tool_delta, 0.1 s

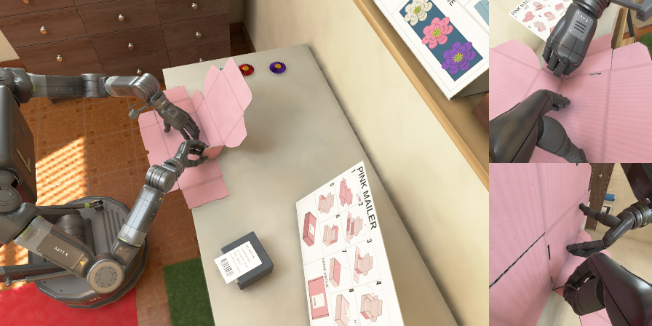R -134 1037 669, 80 51 30, -36 1 93, 0, tips 14 40 122, 18 52 124, 3 53 124, -13 53 122, -28 52 109. L -235 1064 773, 4 100 -2, -87 5 49, 96, tips 15 16 120, 21 -105 124, 4 -106 125, -12 -107 122, -28 -105 102. Base. Camera 1878, 1 85 53, 100 -1 0

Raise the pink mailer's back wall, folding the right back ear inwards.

R506501497504504502500t506528486i502484492m501492495r501497499l501498500 L500505515494501500500t499500501i500500500m500507503r500500500 B500500500
